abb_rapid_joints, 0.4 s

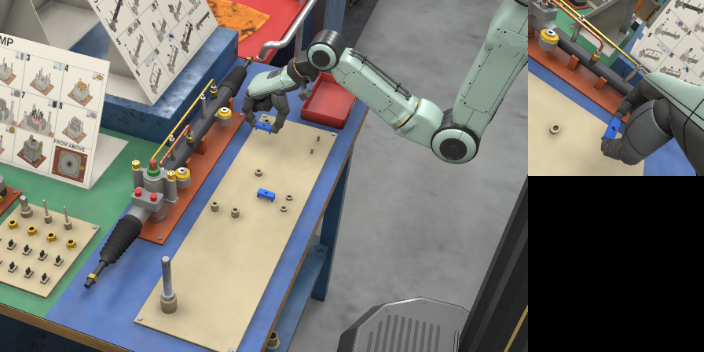R joints 6 2 117 0 -82 -1, 572 -28 999, 0 -1 -100, 100 -8 0, 20, tips 20 29 148, 20 82 150, 8 54 76, -13 52 67. Torso joints 786. Camera 276 1249 2034, 16 -72 -68, -96 -26 5
MoveAbsJ [5.5,2.1,117.2,0.2,-82.2,-1.0], vmax, fine, tool0;
g_MoveTo 20.3;
Set_thumb [20.1,29.1,148.5];
Set_index [19.9,82.5,149.9];
Set_middle [8.2,54.5,75.7];
Set_ring [-13.3,52.2,67.3];
Set_torso [785.6];

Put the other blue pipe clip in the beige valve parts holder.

MoveAbsJ [5.8,-5.3,113.8,0.3,-71.7,-1.1], vmax, fine, tool0;
g_MoveTo 5.2;
Set_thumb [21.9,46.0,144.5];
Set_index [22.3,65.4,145.8];
Set_middle [8.2,53.7,76.4];
Set_ring [-13.3,52.3,67.4];
